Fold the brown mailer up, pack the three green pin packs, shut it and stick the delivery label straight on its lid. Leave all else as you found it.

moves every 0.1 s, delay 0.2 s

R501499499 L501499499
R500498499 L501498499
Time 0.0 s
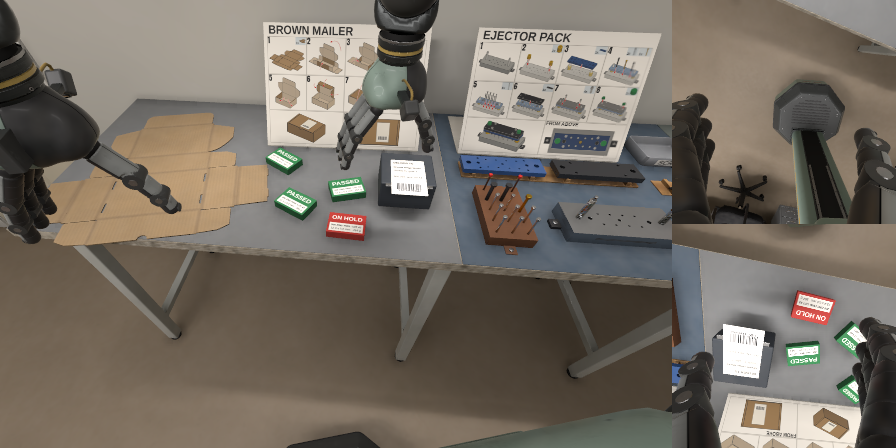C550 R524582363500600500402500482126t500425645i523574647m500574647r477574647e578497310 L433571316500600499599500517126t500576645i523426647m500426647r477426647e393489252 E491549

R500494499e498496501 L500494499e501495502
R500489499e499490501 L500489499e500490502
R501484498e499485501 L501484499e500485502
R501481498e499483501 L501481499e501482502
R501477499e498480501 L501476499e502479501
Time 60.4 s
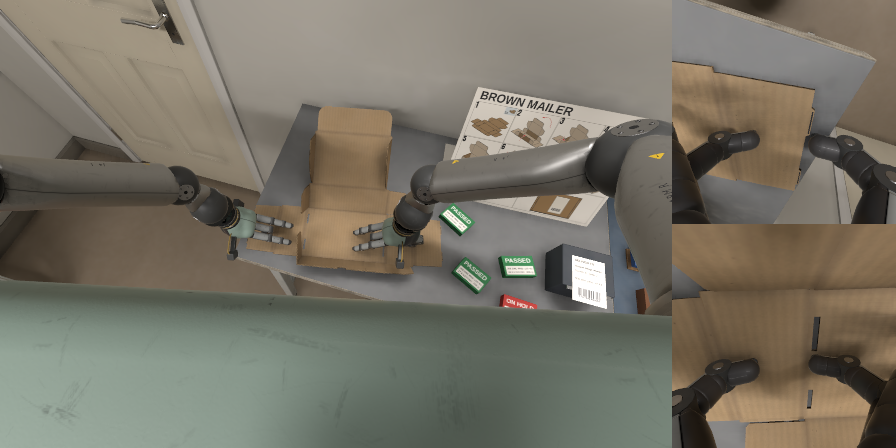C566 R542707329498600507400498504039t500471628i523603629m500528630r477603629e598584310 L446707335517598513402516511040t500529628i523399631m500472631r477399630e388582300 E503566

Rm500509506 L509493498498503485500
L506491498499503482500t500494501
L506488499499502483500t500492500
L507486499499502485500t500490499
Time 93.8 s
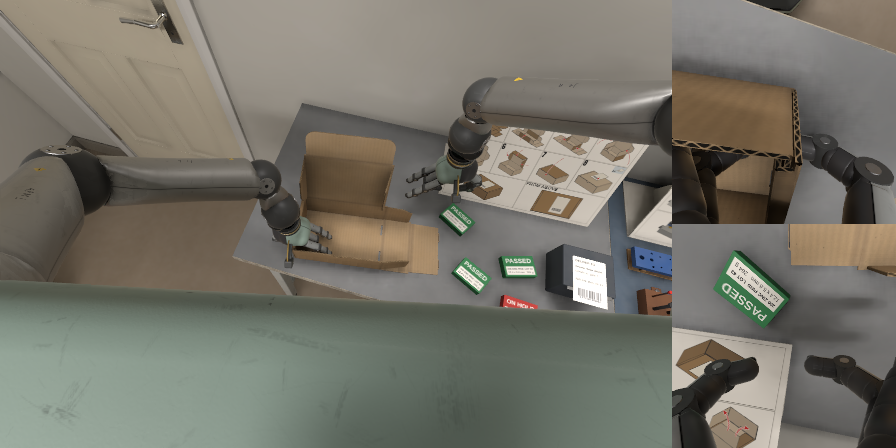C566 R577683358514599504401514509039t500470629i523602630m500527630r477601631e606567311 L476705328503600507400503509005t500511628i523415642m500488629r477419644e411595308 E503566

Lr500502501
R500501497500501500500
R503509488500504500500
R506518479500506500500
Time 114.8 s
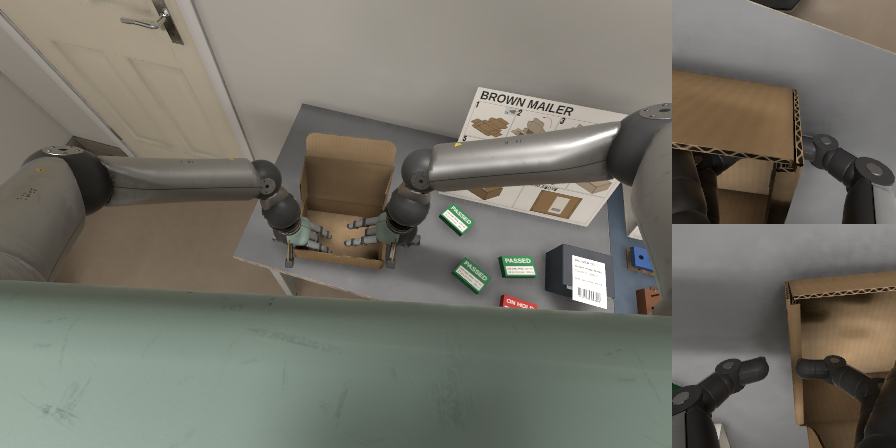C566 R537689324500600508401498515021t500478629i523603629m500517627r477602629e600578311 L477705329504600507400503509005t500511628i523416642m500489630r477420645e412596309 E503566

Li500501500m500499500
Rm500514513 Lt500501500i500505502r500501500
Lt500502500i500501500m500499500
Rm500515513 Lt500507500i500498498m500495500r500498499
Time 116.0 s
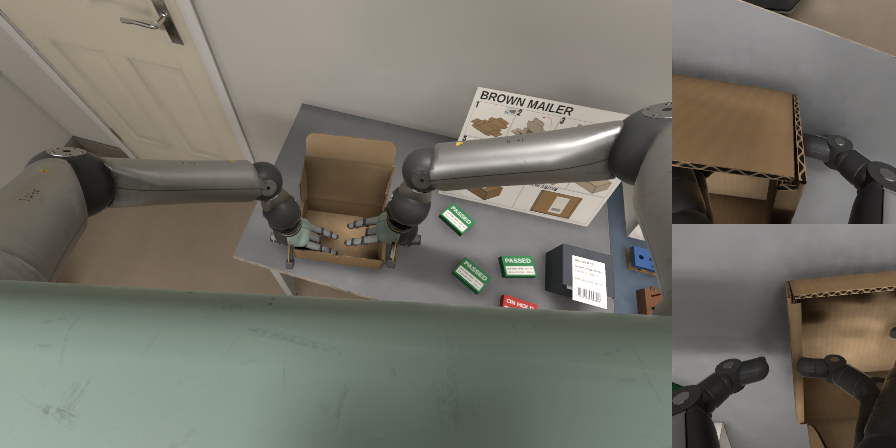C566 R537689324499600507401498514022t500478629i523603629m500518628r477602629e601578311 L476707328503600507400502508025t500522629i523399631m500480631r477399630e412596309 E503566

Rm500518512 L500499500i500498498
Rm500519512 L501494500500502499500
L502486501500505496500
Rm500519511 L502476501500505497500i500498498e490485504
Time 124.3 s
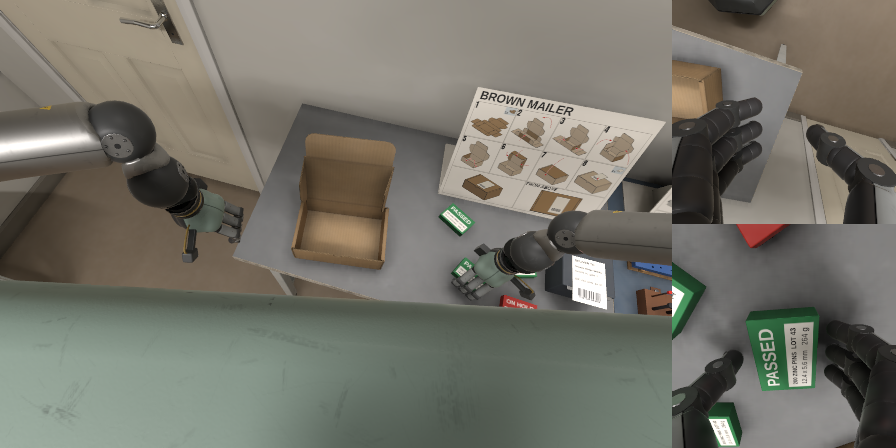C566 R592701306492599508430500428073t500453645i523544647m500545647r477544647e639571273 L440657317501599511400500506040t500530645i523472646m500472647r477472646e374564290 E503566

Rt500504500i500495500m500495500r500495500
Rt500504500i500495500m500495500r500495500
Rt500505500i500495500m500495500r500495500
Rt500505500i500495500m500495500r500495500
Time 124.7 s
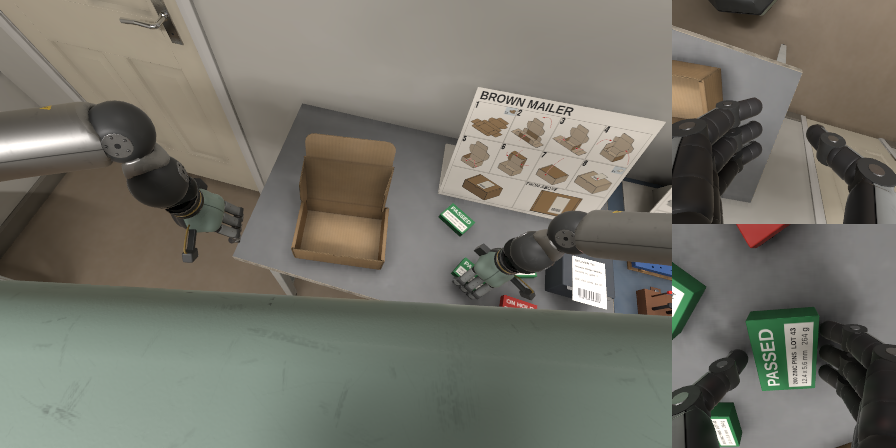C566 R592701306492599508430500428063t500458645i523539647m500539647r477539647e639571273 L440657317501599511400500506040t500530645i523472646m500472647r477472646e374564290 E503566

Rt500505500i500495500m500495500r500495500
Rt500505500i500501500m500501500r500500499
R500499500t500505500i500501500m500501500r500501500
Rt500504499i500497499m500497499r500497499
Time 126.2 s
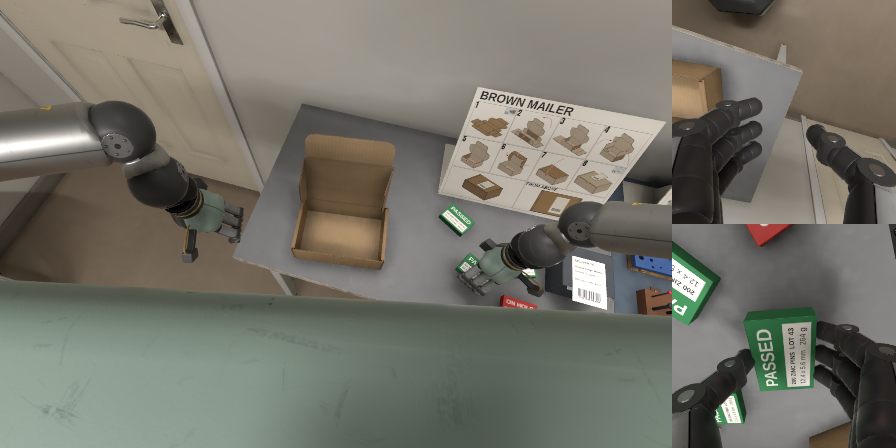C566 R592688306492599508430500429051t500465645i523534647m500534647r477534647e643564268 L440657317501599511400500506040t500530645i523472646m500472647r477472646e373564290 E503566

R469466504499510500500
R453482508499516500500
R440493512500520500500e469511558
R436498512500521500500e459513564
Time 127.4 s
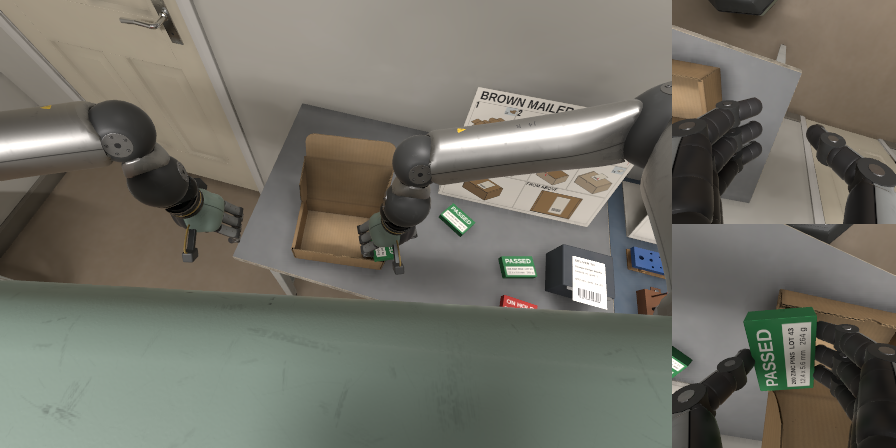C566 R524673318499599510400500491051t500465645i523534647m500534647r477534647e593573315 L440657317501599511400500505040t500530645i523472646m500472647r477472646e374564289 E503566

R442501515501514500500e436502510
R457510519500511500500e452507503
R475519522500507501500
R492528520
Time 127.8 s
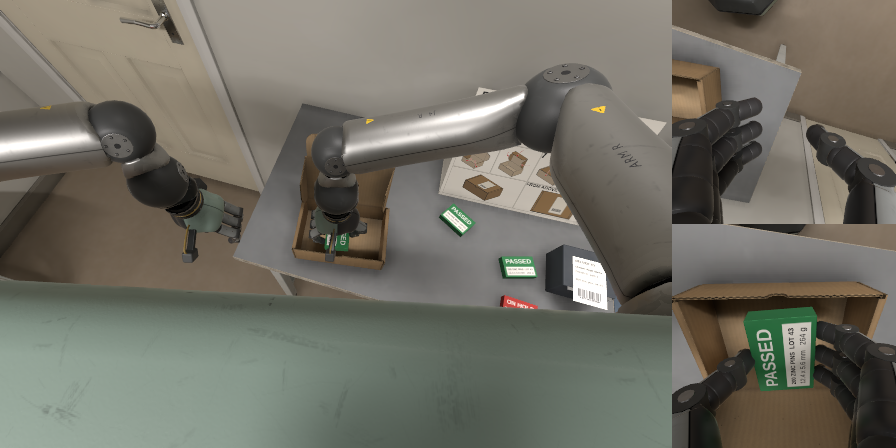C566 R500676325502599510401500511051t500465645i523534647m500534647r477534647e566574320 L441657317501599511400500505040t500530645i523472646m500472647r477472646e375564290 E503566

R501535513
R504538506
R503537501
R501528498
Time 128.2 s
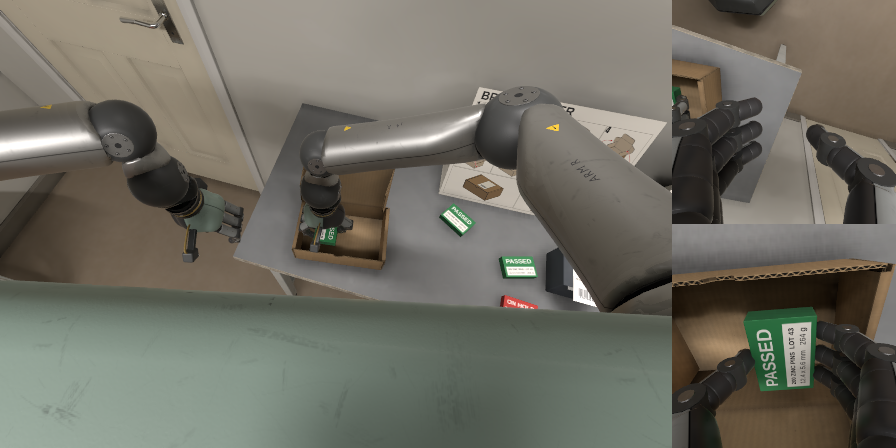C566 R497691332501600510401500514051t500465645i523534647m500534647r477534647e560582317 L441656317501599511400500505040t500530645i523472646m500472647r477472646e374564290 E503566

R501517498
R502507499501500500500
hold
hold
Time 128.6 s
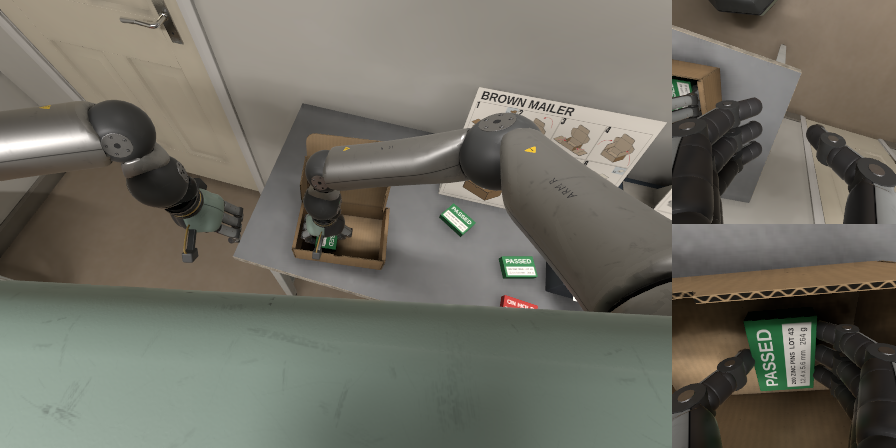C566 R497700332501599510401500514051t500465645i523534647m500534647r477534647e559588315 L441657317501599511400500505040t500530645i523472646m500472647r477472646e374564290 E503566

hold
hold
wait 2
R502498498
hold
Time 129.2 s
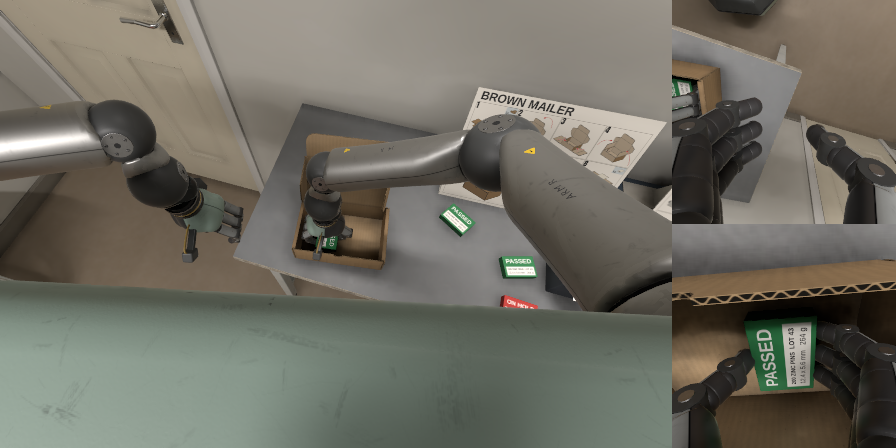C566 R497700332501599511401500514051t500465645i523534647m500534647r477534647e559588315 L441657317501599511400500505040t500530645i523472646m500472647r477472646e374564290 E503566

hold
hold
R500499499t500508498i500495499m500495499r500495499
Rt500499500i500499500m500499500r500499500
R501499499i500501500m500501500r500501500
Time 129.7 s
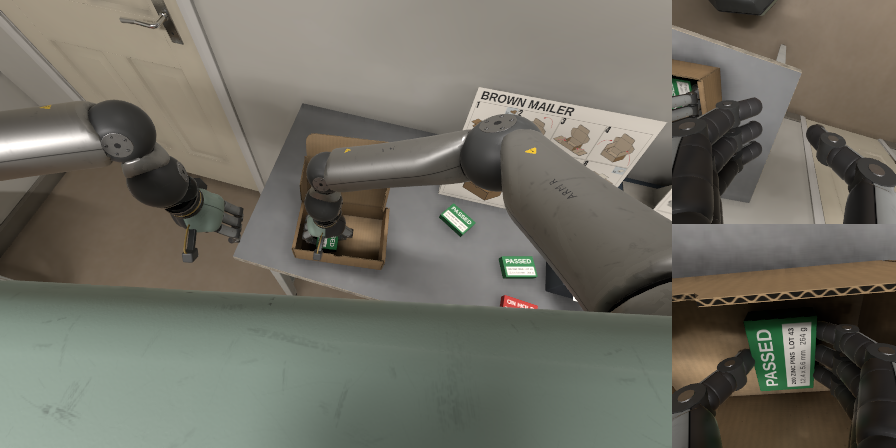C566 R498700332501599511401500514051t500465645i523534647m500534647r477534647e559588315 L441657317501599511400500505040t500530645i523472646m500472647r477472646e374564290 E503566

hold
Rt500501500i500502500m500502500r500502500
Rt500499500i500502500m500502500r500502500
Rt500497500i500504500m500504500r500504500
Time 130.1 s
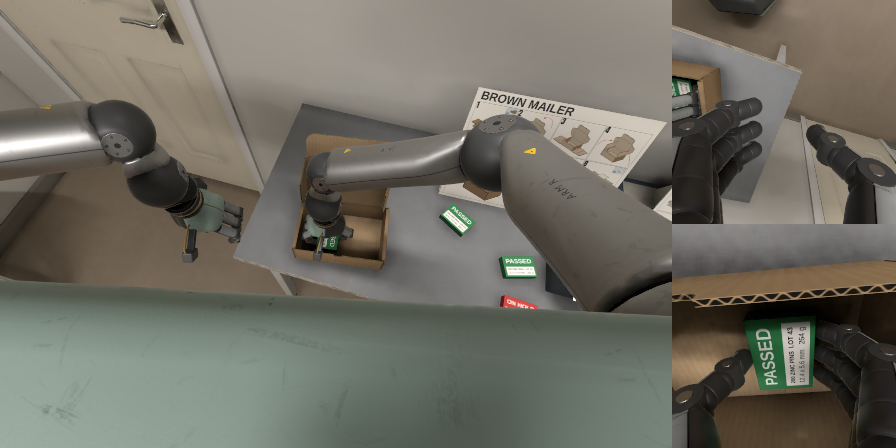C566 R498700332501599511401500514055t500463645i523535647m500535647r477535647e559588315 L441657317501599511400500505040t500530645i523472646m500472647r477472646e374564290 E503566

Rt500496500
Rt500497500
Rt500499500i500501500m500501500
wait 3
R501498499
R502488499
R503471499
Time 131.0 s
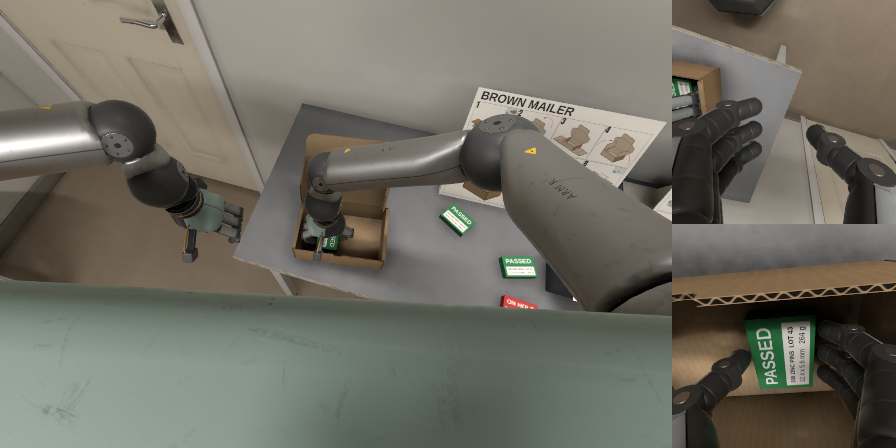C566 R498700332501599511401500514061t500460645i523538647m500538647r477539647e559588315 L441657317501599511400500505040t500530645i523472646m500472647r477472646e374564290 E503566

R503458495
R502454488
R506458480500502500500e511481507
R513464475500506500500e511473509
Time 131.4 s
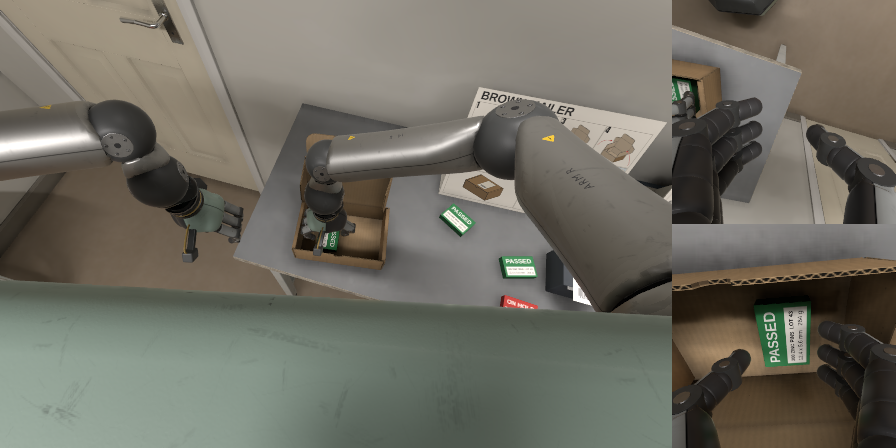C566 R498687331501599511401499514061t500460645i523538647m500538647r477539647e565580318 L441657317501599511400500505040t500530645i523472646m500472647r477472646e374564290 E503566

R528475476499512500500e517467509
R547487480499518499500e534478503
R559496484499521500500e548491495
R563499486499522500500
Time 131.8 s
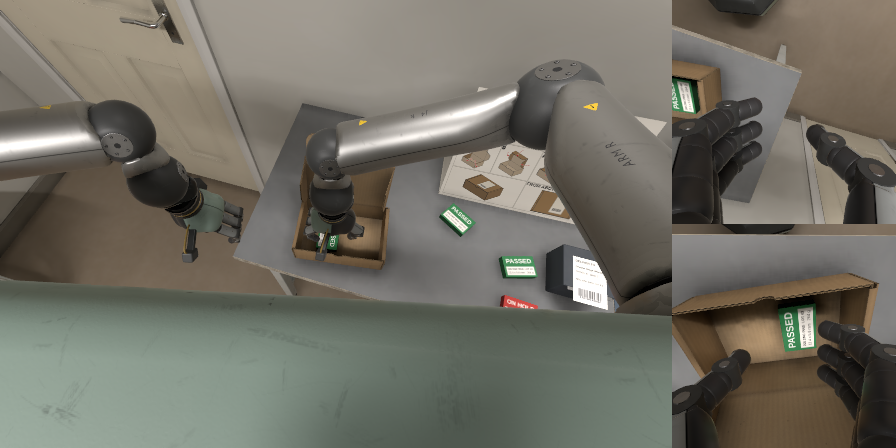C566 R507673322502599511404499526061t500460645i523538647m500538647r477539647e575569321 L441657317501599511400500505040t500530645i523472646m500472647r477472646e375564290 E503566

R562498487500522500500
R561498486500522500500
R561499487500522500500
R560500489499521500500e552493471
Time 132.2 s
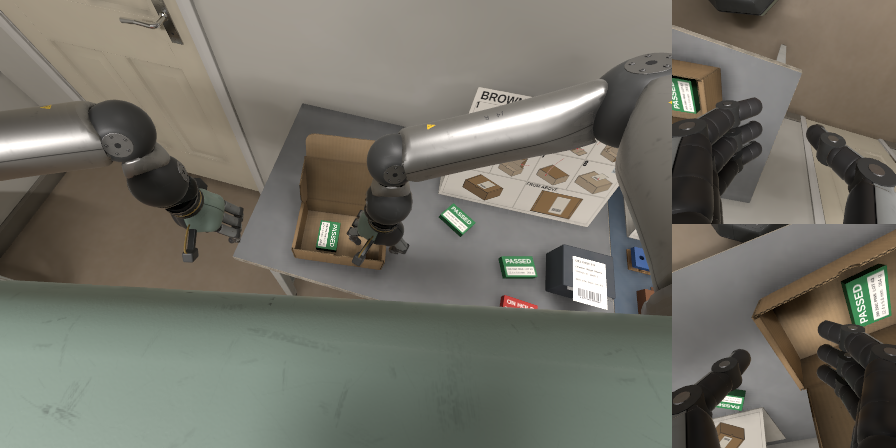C566 R530673317505599509415499553061t500460645i523538647m500538647r477539647e592568316 L441657317501599511400500505040t500530645i523472646m500472647r477472646e374564290 E503566

R561502491499521500500e550491467
R561503494500519500500e549495460
R562505496500519500500e546498455
R561506497500518500500e539495456
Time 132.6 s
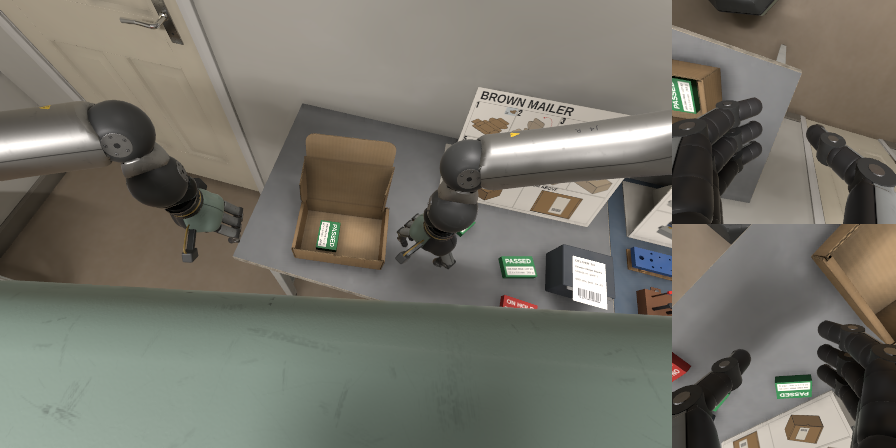C566 R561673312507600506440499580061t500460645i523538647m500538647r477539647e623566299 L440657317501599511400500505040t500530645i523472646m500472647r477472646e374564290 E503566

R562507497500518500500e534493456
R561507497500518500500e528491459
R561507497500518500500
R561506498500518500500
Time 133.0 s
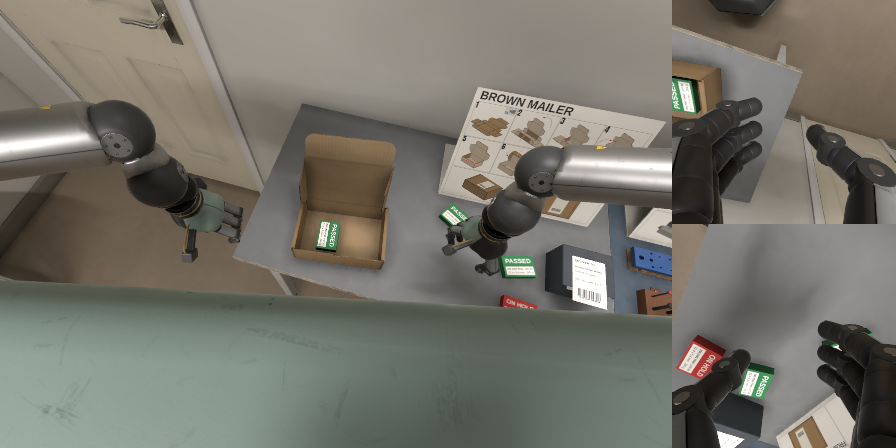C566 R587676312509600504465500594061t500460645i523538647m500538647r477539647e638562279 L440656317501599511400500505040t500530645i523472646m500472647r477472646e373564290 E503566

R560506498500517500500
R561506498500518499500
R546504498500514499500
R521501498
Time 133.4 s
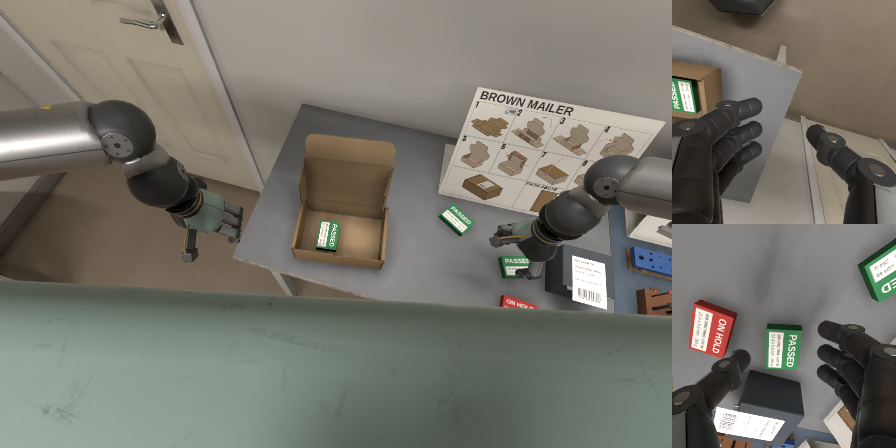C566 R615679311509600501491500600061t500460645i523538647m500538647r477539647e645560265 L440657318501599511400500505040t500530645i523472646m500472647r477472646e373564290 E503566

R504499500501501500500
hold
hold
R499516500t500497500i500504500m500504500r500503500
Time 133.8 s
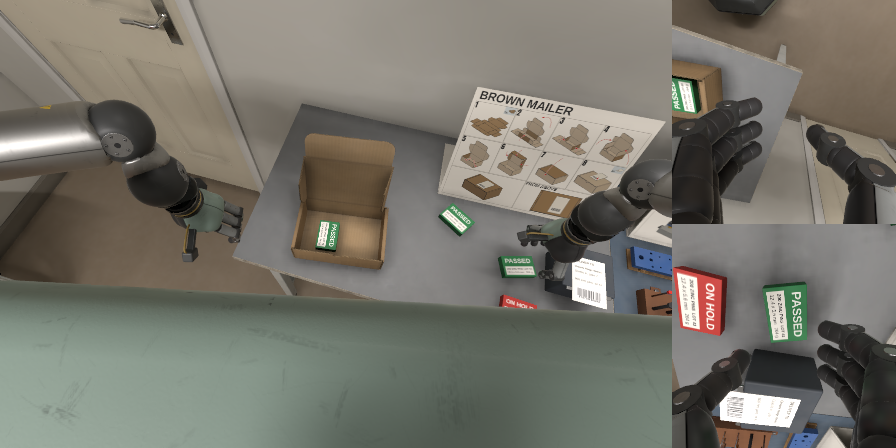C566 R624680311510600500500500600061t500460645i523538647m500538647r477539647e646560262 L440657318500599511400500505040t500530645i523472646m500472647r477472646e373564290 E503566

R499533501500499500500t500493500i500507500m500507500r500507500e491513521
R499536501t500493500i500507500m500507500
R499531502
R499528499
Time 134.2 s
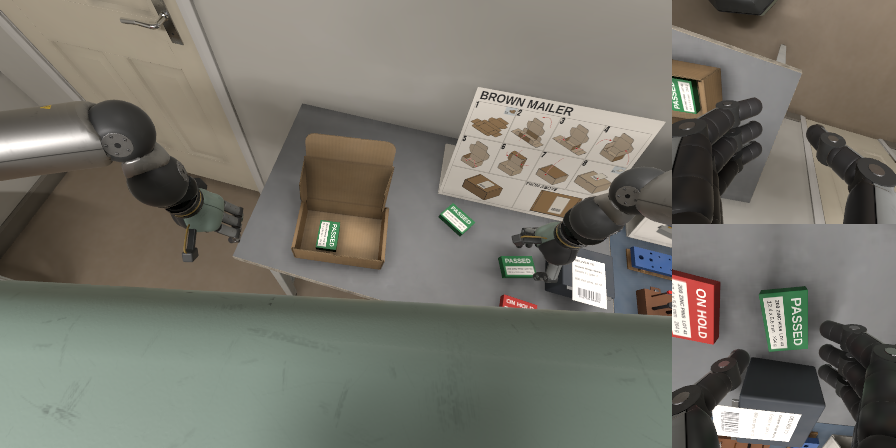C566 R623688312510600500500500600066t500458645i523541647m500541647r477541647e644563267 L440656318501599511400500505040t500530645i523472646m500472647r477472646e374564290 E503566

R499522498
R499512498
hold
R500500499
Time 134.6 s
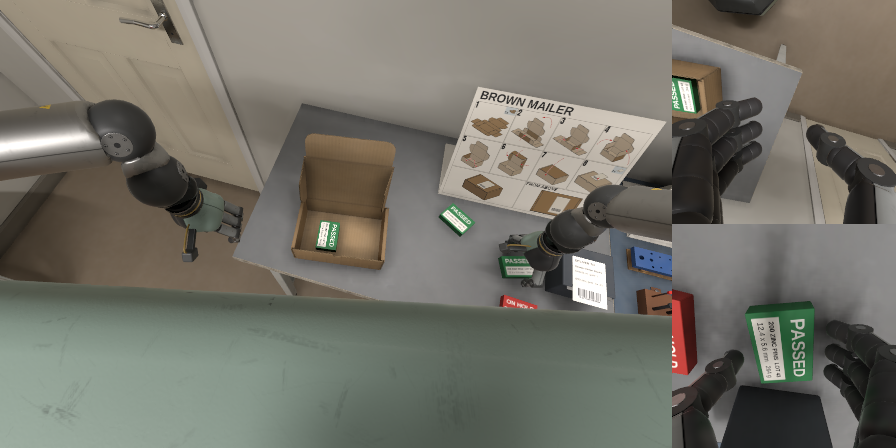C566 R623701312510600500500500600075t500453645i523546647m500546647r477545647e640570272 L440656317501599511400500505040t500530645i523472646m500472647r477472646e373564290 E503566

hold
Rt500502500i500499500m500499500r500499500
Rt500505500i500495500m500495500r500495500
hold
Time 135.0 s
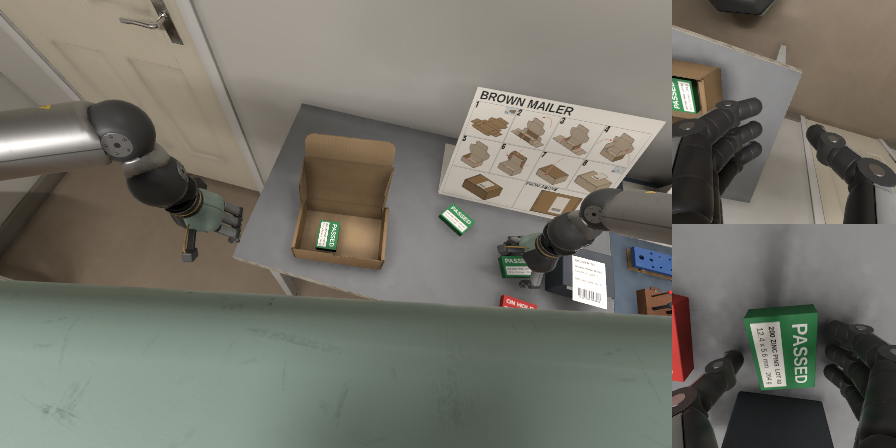C566 R623702312510600500500500600074t500454645i523545647m500545647r477545647e640570272 L440656317501599511400500505040t500530645i523472646m500472647r477472646e373564290 E503566

Rt500505500i500495500m500495500r500495500
Rt500505500i500495500m500495500r500495500
Rt500505500i500495500m500495500r500495500
Rt500505500i500495500m500495500r500495500
Rt500505500i500495500m500495500r500495500
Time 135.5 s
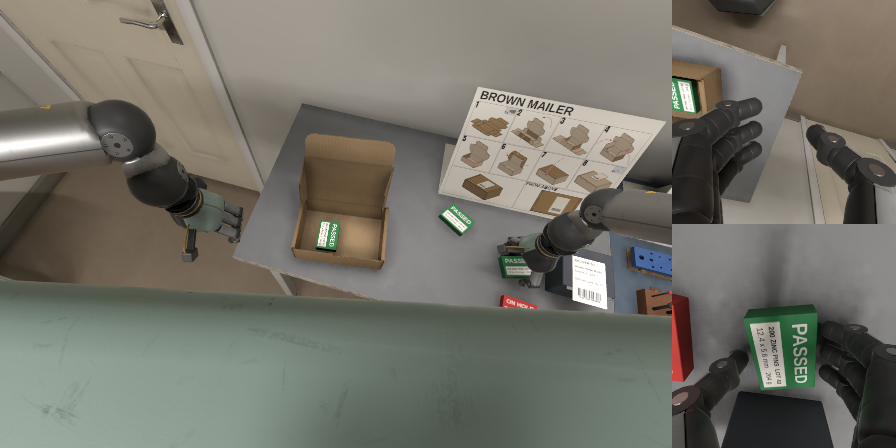C566 R623702312510600500500500600063t500459645i523539647m500539647r477539647e640570272 L440656318501599511400500505040t500530645i523472646m500472647r477472646e373564290 E503566

Rt500505500i500495500m500495500r500495500
Rt500505500i500495500m500495500r500495500
Rt500501500i500499500m500499500r500499500
Rt500507499i500497499m500497499r500497499
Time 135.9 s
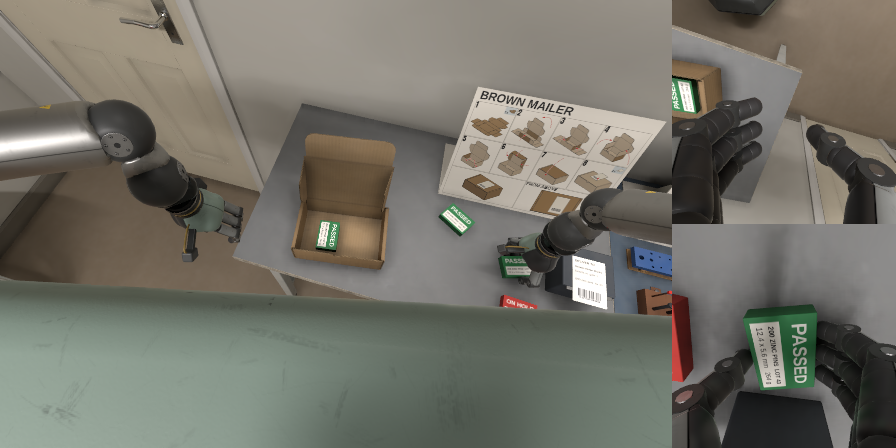C566 R623702312510600500500500600053t500463645i523534647m500535647r477535647e640570272 L440656317501599511400500505040t500530645i523472646m500472647r477472646e373564290 E503566

Rt500513497i500494498m500494498r500494498
Rt500518496i500491498m500491498r500491498
hold
Ri500490499m500490499r500490499
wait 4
R499498499
hold
hold
R499481500
R499462500
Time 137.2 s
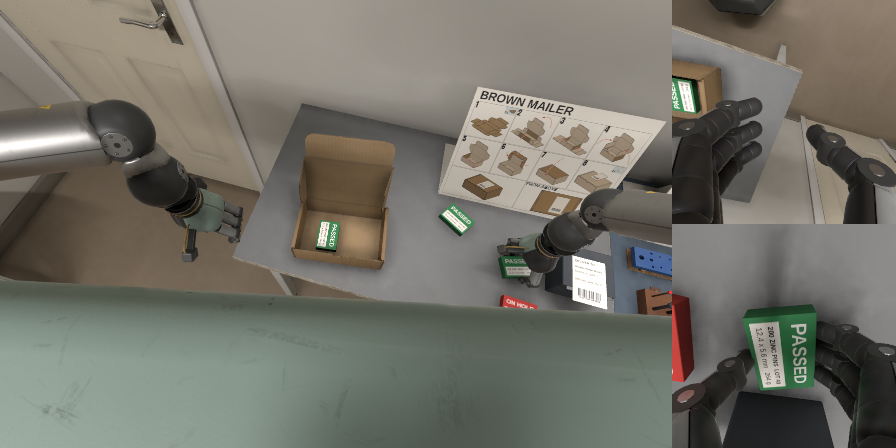C566 R623702312510600500500500600051t500465645i523534647m500534647r477534647e640570272 L440656317501599511400500505040t500530645i523472646m500472647r477472646e373564290 E503566

R499449499
R496444498500499500500e510475483
R484452499500496500500
R469465500499491500500
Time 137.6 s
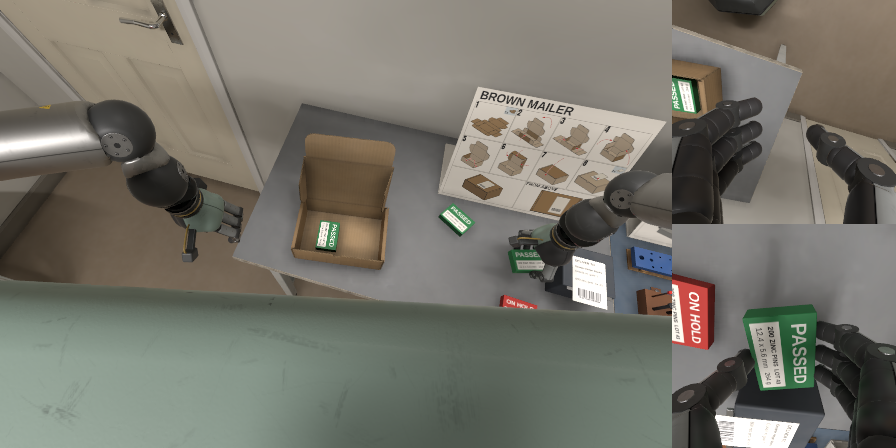C566 R623685312510600501499499600051t500465645i523534647m500534647r477534647e644563265 L440656317500599511400500505040t500530645i523472646m500472647r477472646e373564290 E503566

R453481501499486499500
R441493502500483499500
R437498500500482500500
R437498500500482500500e476508545
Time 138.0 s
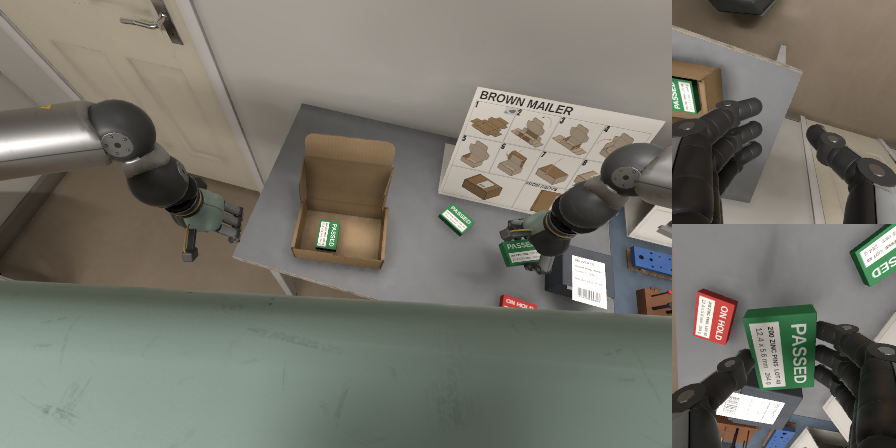C566 R604672312510599503480499598051t500465645i523534647m500534647r477534647e643559270 L440656318500599511400500505040t500530645i523472646m500472647r477472646e373564290 E503566

R435498500500481500500e470508550
R436498500500481500500e464510550
R437498499499481500500e460512547
R436498501500480500500e454512546
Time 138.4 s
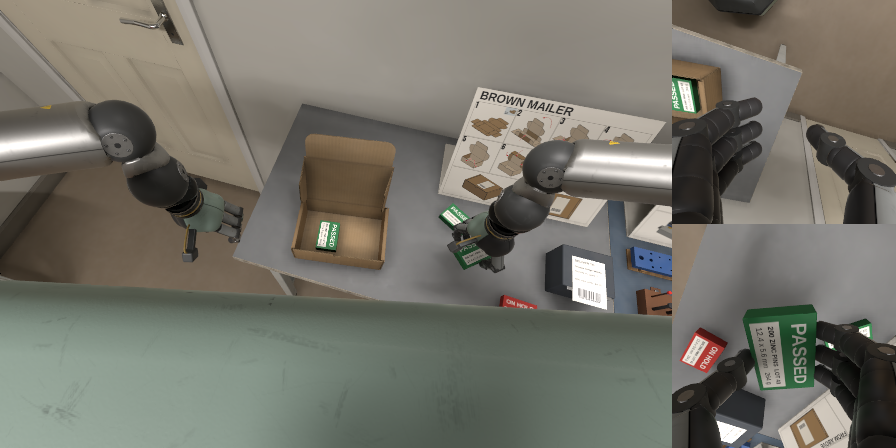C566 R576672312509599505453499588051t500465645i523534647m500534647r477534647e631563290 L440657317500599511400500505040t500530645i523472646m500472647r477472646e374564290 E503566

R437499504500478501500e451510541
R439500506500476501500e449508536
R440501510500472500500e446507532
R439502512500469500500e445505528
